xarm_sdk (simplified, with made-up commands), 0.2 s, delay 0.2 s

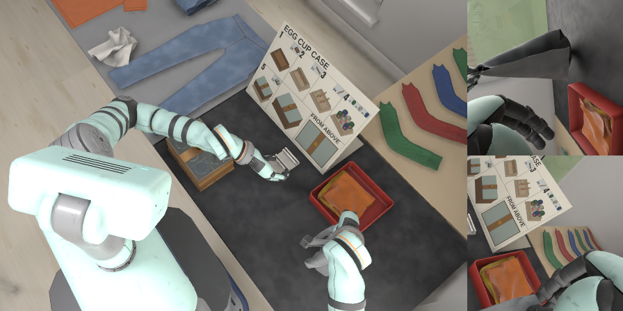R 438 -164 284, 3 1 -100, 90 44 3, 0, tips 16 36 103, 17 49 105, 3 47 104. L 450 79 203, 77 -3 -64, 3 100 0, 37, tips 13 -15 104, 18 -64 105, 3 -64 105. Base. Camera 87 -229 1228, 24 36 -90, 82 -57 0
right.set_servo_cartesian([438.4, -163.8, 284.1, 178.4, 0.1, 116.3])
right.set_gripper_position(0)
right.move_thumb(15.5, 36.3, 103.2)
right.move_index(17.3, 48.9, 105.2)
right.move_middle(3.1, 46.7, 104.0)
left.set_servo_cartesian([449.9, 79.0, 202.7, -179.6, 50.1, 178.6])
left.set_gripper_position(391)
left.move_thumb(12.7, -14.5, 104.3)
left.move_index(17.8, -64.3, 105.5)
left.move_middle(3.2, -64.2, 105.4)
base.move(0.0, 0.0, 0.0)

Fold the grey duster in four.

right.set_servo_cartesian([442.2, -147.6, 310.4, 178.1, 0.0, 132.4])
right.move_thumb(14.9, 48.9, 98.0)
right.move_index(16.9, 37.6, 100.9)
right.move_middle(3.4, 43.3, 102.4)
left.set_servo_cartesian([449.8, 79.3, 202.7, -179.6, 50.1, 178.6])
left.move_thumb(12.7, -14.3, 104.3)
left.move_index(17.8, -63.5, 105.5)
left.move_middle(3.3, -64.2, 105.4)
base.move(0.0, 0.2, 0.0)
